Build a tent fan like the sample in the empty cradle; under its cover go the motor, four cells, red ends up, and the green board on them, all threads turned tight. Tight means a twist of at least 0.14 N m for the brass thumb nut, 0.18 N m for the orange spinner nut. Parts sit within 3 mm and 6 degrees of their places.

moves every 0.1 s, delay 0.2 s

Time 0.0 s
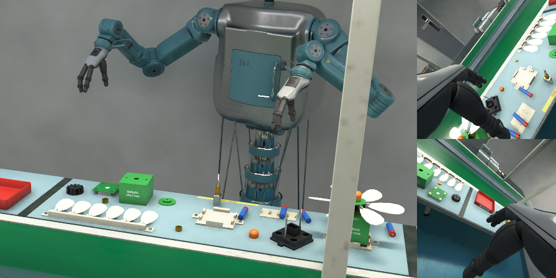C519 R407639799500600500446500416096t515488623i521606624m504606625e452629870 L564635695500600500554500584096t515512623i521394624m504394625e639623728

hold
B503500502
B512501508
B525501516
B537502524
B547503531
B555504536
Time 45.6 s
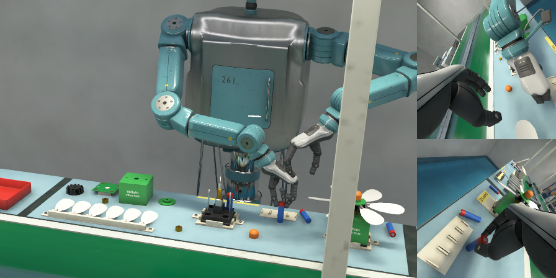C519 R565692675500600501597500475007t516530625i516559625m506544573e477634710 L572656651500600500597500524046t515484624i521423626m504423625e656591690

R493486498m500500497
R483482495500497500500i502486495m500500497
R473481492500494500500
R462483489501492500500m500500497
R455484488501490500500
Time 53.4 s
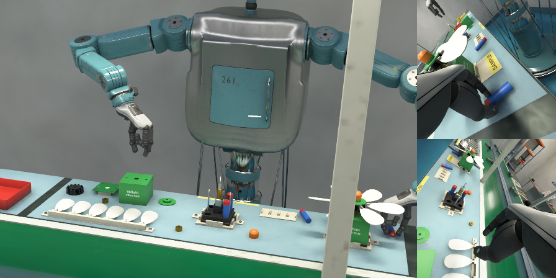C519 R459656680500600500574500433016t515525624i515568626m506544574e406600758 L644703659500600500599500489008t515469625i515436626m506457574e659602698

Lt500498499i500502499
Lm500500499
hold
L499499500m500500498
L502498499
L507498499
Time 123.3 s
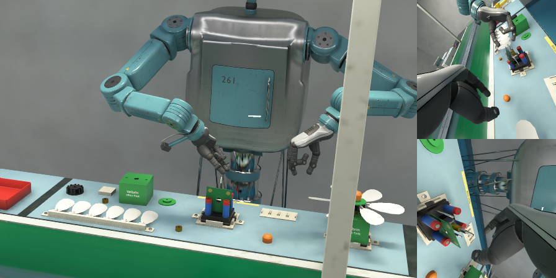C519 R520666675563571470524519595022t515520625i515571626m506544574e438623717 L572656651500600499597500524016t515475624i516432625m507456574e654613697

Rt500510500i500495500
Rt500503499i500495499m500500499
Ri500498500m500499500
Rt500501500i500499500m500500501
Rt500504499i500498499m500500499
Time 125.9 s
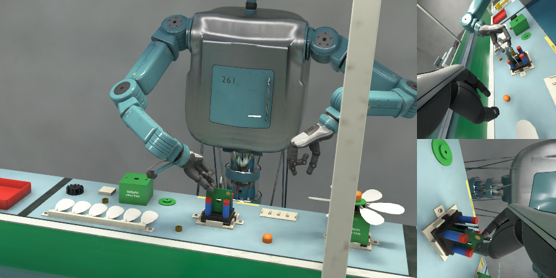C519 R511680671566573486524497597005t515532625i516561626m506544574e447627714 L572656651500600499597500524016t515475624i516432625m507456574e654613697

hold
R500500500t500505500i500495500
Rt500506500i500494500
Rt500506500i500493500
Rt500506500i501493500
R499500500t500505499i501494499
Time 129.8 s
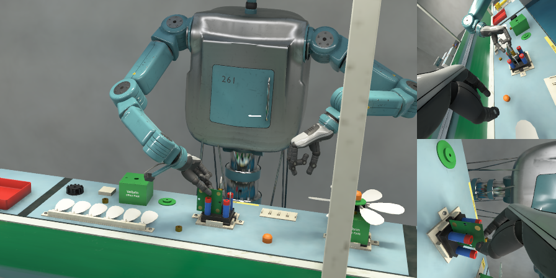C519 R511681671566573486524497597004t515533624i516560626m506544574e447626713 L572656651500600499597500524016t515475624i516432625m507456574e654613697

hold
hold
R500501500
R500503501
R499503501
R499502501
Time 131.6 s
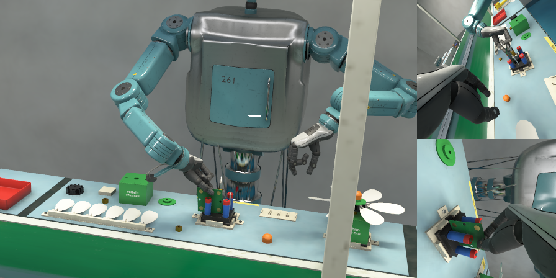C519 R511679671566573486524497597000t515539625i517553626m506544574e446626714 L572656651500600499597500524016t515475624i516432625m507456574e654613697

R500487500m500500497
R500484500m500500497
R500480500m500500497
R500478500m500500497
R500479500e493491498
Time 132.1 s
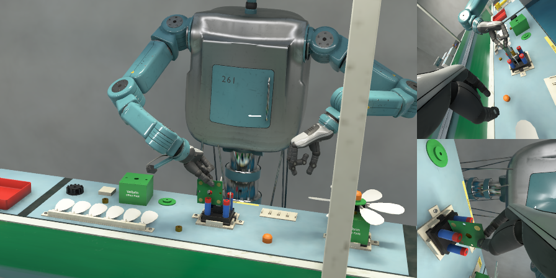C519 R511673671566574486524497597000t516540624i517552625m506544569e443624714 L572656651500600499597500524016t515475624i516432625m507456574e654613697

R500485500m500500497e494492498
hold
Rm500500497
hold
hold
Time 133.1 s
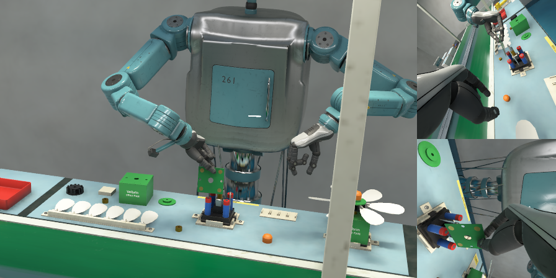C519 R512665672564573476525510596000t515540624i517552625m507545562e438621716 L572656651500600499597500524016t515475624i516432625m507456574e654613697

R506498508475501505500
R506498508474500505500
R506499508475500505500
R506500508475501505500
R506501509475501505500
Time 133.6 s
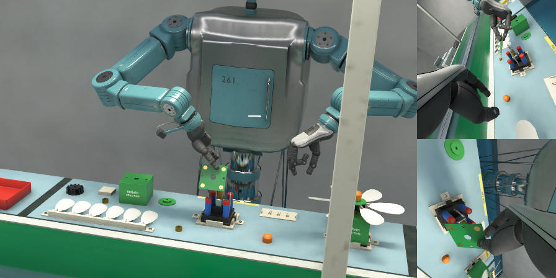C519 R515664674555562445522553582000t515540624i517552625m507545562e430621724 L572656651500600499597500524016t515475624i516432625m507456574e654613697

R507503509474501505500
R506505509474501505500
R507507510474501506500
R507508510474501506500
R507509510475501505500
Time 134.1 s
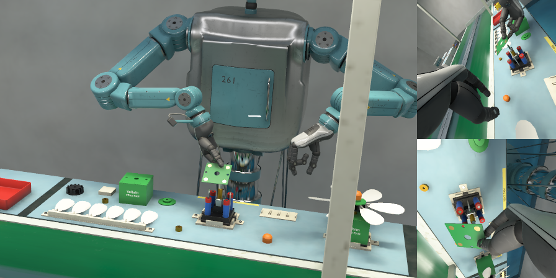C519 R518665678548537421515586549000t515540624i517552625m507545562e429627731 L572656651500600499597500524016t515475624i516432625m507456574e654613697

R505508509478501504500
R504506507483501503500
R503504504487500503500
R501503502493500502500
hold
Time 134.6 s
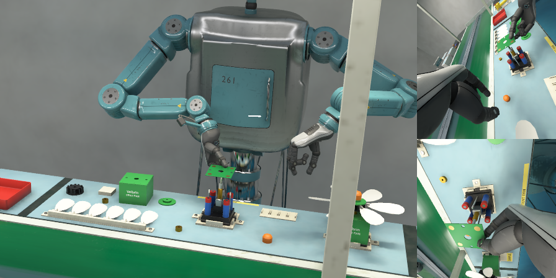C519 R521667682545512412507598517000t515540624i517552625m507545562e433637741 L572656651500600499597500524016t515475624i516432625m507456574e654613697

hold
hold
hold
Rt502509497
R500500499
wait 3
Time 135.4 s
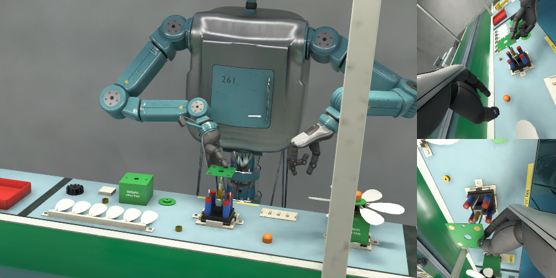C519 R521668682545510411507599515000t516540624i517552625m507545562e433638742 L572656651500600499597500524016t515475624i516432625m507456574e654613697

R499506500499500501500
R499513501498500502500
R499519501498500501500
R500522501
R500523500
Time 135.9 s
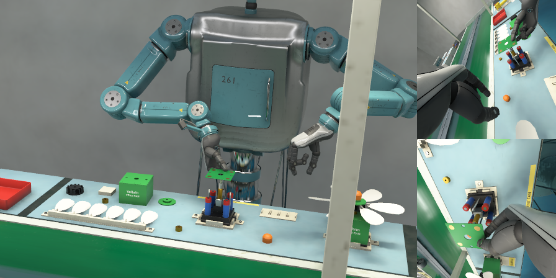C519 R521672682545509411505599513000t516540624i517552625m507545562e434639744 L572656651500600499597500524016t515475624i516432625m507456574e654613697

R500520500
R500512500
hold
hold
hold
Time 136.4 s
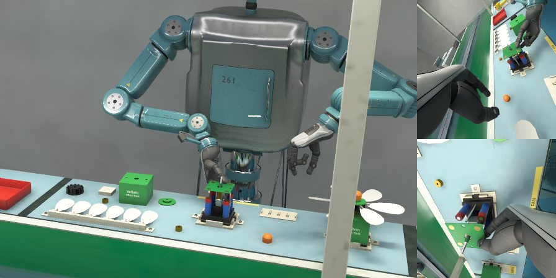C519 R521680682545509411505599513000t516540624i517552625m507545562e435641746 L572656651500600499597500524016t515475624i516432625m507456574e654613697

hold
R501500500
R501501500
R501502500
R500503500
R500503501
R500504501
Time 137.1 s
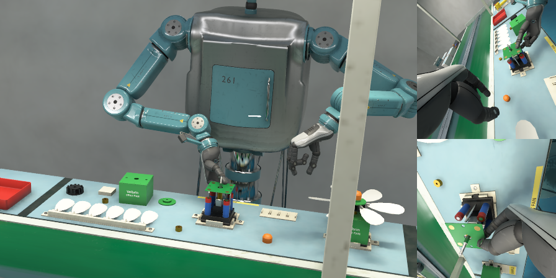C519 R521681682545509411505599513000t516540624i517552625m507545562e435641746 L572656651500600499597500524016t515475624i516432625m507456574e654613697

R500504500
R500503500
R499503500
R499504500
R500505500
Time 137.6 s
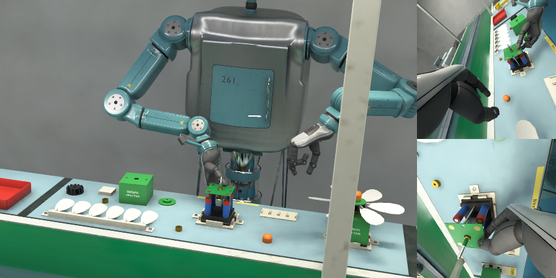C519 R521683682545509411505599513000t516540624i517552625m507545562e436641746 L572656651500600499597500524016t515475624i516432625m507456574e654613697

R501505500
R500505500
R499506500
R500506500
R500505500t503508497
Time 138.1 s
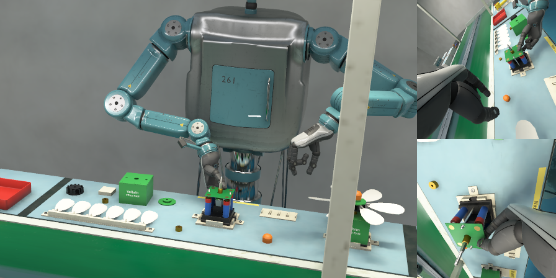C519 R521685682545509411505599513000t516540624i517552625m507545562e436642747 L572656651500600499597500524016t515475624i516432625m507456574e654613697

hold
hold
hold
Rt501504499i500495498
R500500500t500501500i500501500
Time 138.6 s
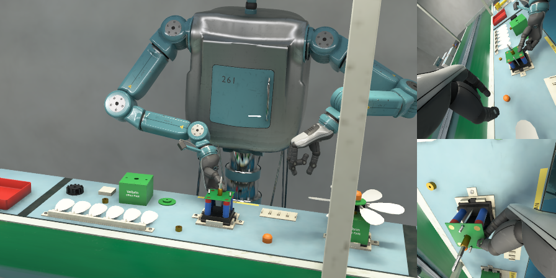C519 R521687682545509411505599513000t516540624i517552625m507545562e436642747 L572656651500600499597500524016t515475624i516432625m507456574e654613697

Rt500499500
Rt500499500i500502500
Rt500498500i500502500
Rt501497500i500503500
Rt500495500i499506500m500499504
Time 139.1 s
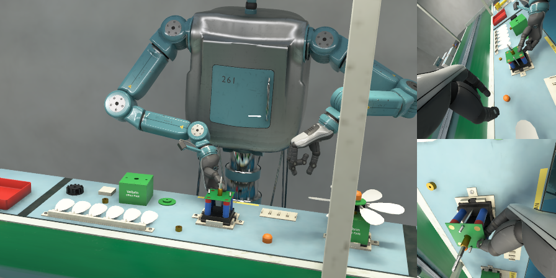C519 R521687682545509411505599513000t516538624i517554625m507545562e436642747 L572656651500600499597500524016t515475624i516432625m507456574e654613697

Ri499506500
Rt499497500m500499508
Ri499502500m500500505
Rm500500503
Rm500500502
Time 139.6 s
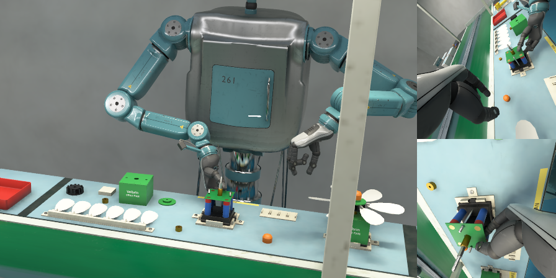C519 R521687682545509411505599513004t516533624i516561625m507544570e436642747 L572656651500600499597500524016t515475624i516432625m507456574e654613697

R498500504t500499500m500500502
R495500510m500500502
R491500515m500500502
R490500518501500500500m500500502
R487499515504503498500
R483497511508509495500
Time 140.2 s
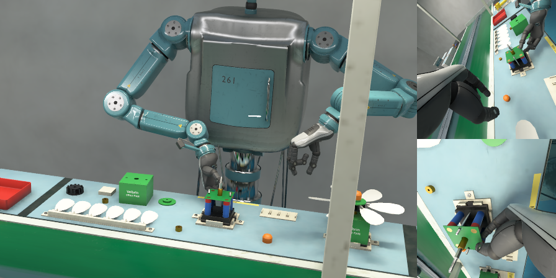C519 R519687687545509411505599513005t515532624i516561625m507544573e433641751 L572656651500600499597500524016t515475624i516432625m507456574e654613697

R478494506513515492500
R474493504518520490500
R472492502520522488500
R472492502520522488500
R472492502520522488500
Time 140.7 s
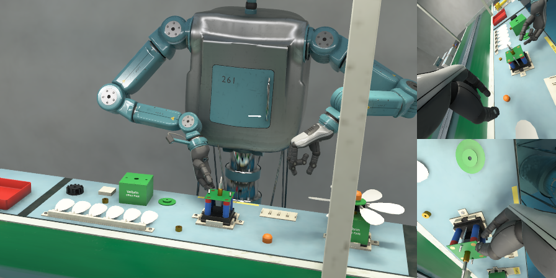C519 R507685692525524406524592530005t515532624i516561625m507544574e427637756 L572656651500600499597500524016t515475624i516432625m507456574e654613697

R472492501520522488500
R471492501520523488500
R471492502520523488500
R471493503520522488500
R471494504520522488500
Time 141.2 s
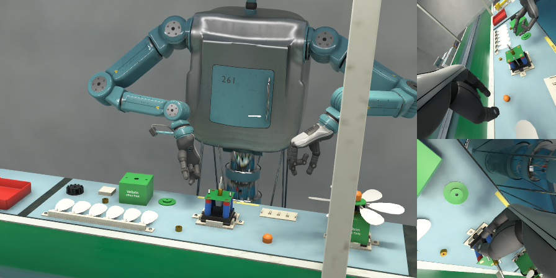C519 R491682694497554416559569542005t515532624i516561625m507544574e419628758 L572656651500600499597500524016t515475624i516432625m507456574e654613697

R471495505520522488500
R471496506521522488500
R471497506521522488500
R470497507520522488500
R470498508520522488500
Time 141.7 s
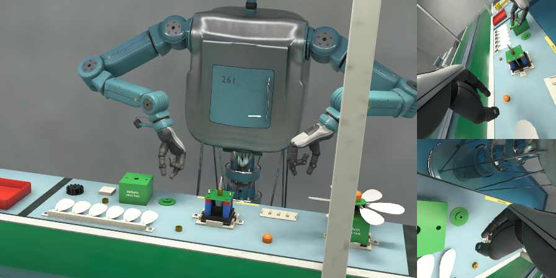C519 R476680698485582444587537532005t515532624i516561625m507544574e411615762 L572656651500600499597500524016t515475624i516432625m507456574e654613697

R470498509520522488500
R471498509520522488500
R471499508520522489500
R475499507518519490500
R481499505513514492500
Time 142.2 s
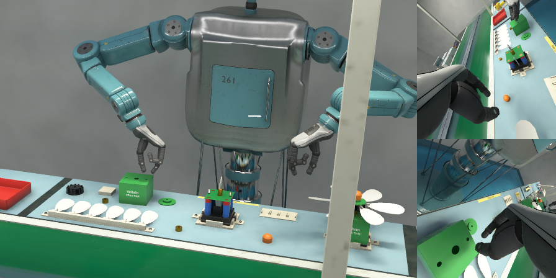C519 R460679705491598482600509501005t515532624i516561625m507544574e407605768 L572656651500600499597500524016t515475624i516432625m507456574e654613697

R488500504508509495500
R495500502
hold
R500500500
hold
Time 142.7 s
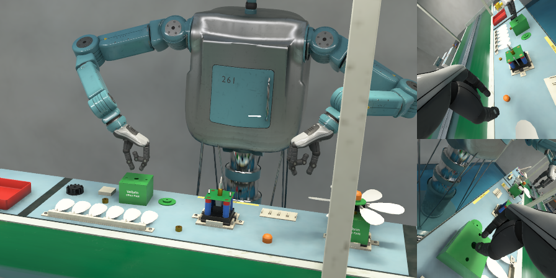C519 R454679708500600499599499483005t515532624i516561625m507544574e407603770 L572656651500600499597500524016t515475624i516432625m507456574e654613697

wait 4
R501500501
hold
hold
hold
Rt500499501i500503501m499500501
Rt499490503i500514503m499501512
Rt499474502i502529502m498509532
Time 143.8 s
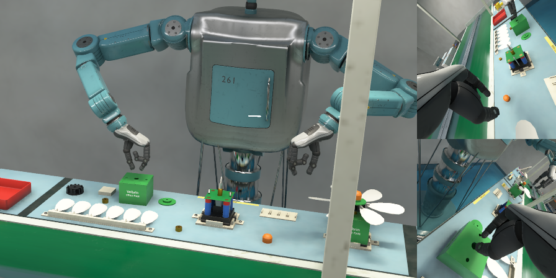C519 R454679708500600499599500484005t515532624i516562625m506544574e407603770 L572656651500600499597500524016t515475624i516432625m507456574e654613697

Rt500464499i504535499m498538547
Rt501466496i505530496m498559537
Rm500552517
Rm501526502
Rm500510499
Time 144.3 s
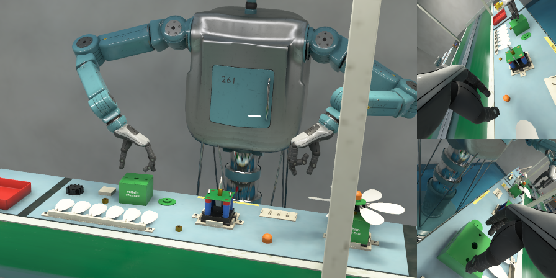C519 R454679708500600499599500484093t515491624i520603625m504596626e407603770 L572656651500600499597500524016t515475624i516432625m507456574e654613697

Rm500504500
hold
hold
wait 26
R499507499501500500500
R499513499
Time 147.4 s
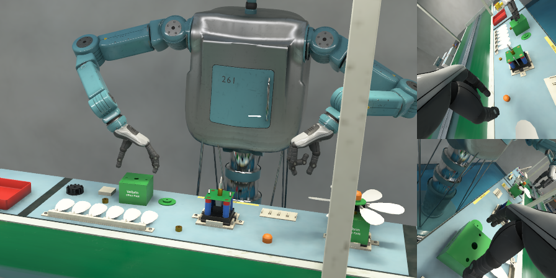C519 R454679708500600499599500484096t515488623i521605624m504606625e407603770 L572656651500600499597500524016t515475624i516432625m507456574e654613697

R500518499
R500520500
R500518500
R500514500
R500508500
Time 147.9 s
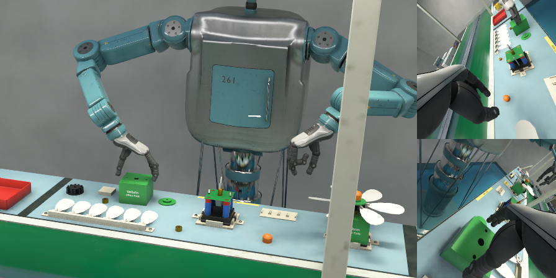C519 R453688708500600500599500484096t515488623i521605624m504606625e408608768 L572656651500600499597500524016t515475624i516432625m507456574e654613697

hold
hold
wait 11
Rt500510502i500492501m500496500
Rt500511502i500491501m500495500
Rt500510501i500493501m500495500
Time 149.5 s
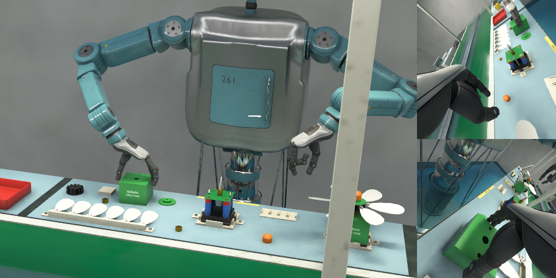C519 R453690708500600500599500484096t515490623i521603625m504605625e409609768 L572656651500600499597500524016t515475624i516432625m507456574e654613697

Rt500506500i500499500m500495500
Rt500499500m500495500
Rm500495500
Rm500495500
Rt500506501i500497501m500499501
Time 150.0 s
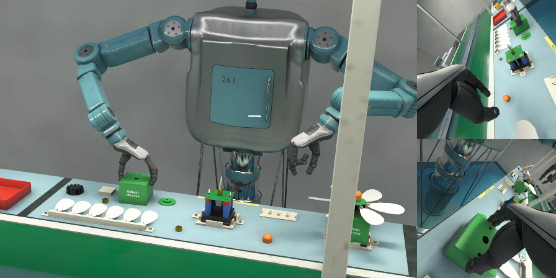C519 R453690708500600500599500484087t516496624i521598625m504598625e409609768 L572656651500600499597500524016t515475624i516432625m507456574e654613697

Rt500512501i500494501m500499500
Rt500517501i500491501m500497500
R501498500i500490501m500495500
R503490498m500494500
R508481496501501500500
R520475491
